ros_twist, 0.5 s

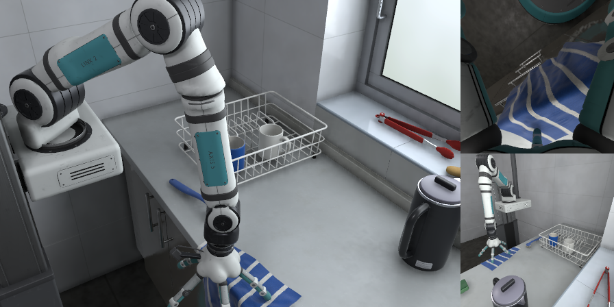R 277 -317 3, -9 0 -100, 100 0 -9, 158, tips 0 -118 127, 113 -36 129, 71 98 127, -71 97 127, -113 -37 129. Camera -68 -937 882, 44 71 -56, 85 -52 0

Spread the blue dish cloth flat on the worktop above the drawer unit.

twist: {linear: {x: -0.004, y: 0.001, z: 0.001}, angular: {x: 0.00, y: 0.02, z: 0.00}}
gripper: {position: 0.158}
thumb: {thumb_x: 0.000, thumb_y: 0.000, thumb_z: 0.000}
index: {index_x: 0.000, index_y: 0.000, index_z: 0.000}
middle: {middle_x: 0.010, middle_y: 0.013, middle_z: -0.018}
ring: {ring_x: 0.002, ring_y: 0.000, ring_z: 0.000}
little: {little_x: 0.000, little_y: 0.000, little_z: 0.000}
